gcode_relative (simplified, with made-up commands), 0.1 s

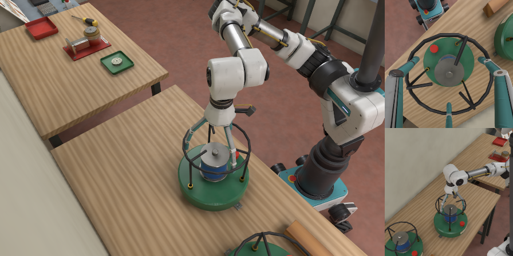R 571 8 204, 0 0 -100, 77 64 0, 173, tips 0 -93 201, 80 46 201, -80 47 201. Base. Camera 802 475 938, -20 -60 -78, -95 32 -1

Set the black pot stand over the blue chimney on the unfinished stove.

G91 G1 X1.0 Y0.0 Z-3.6 A0.0 B0.0 C0.0 S174.9
M100 (thumb) 0.0 -1.1 -0.8
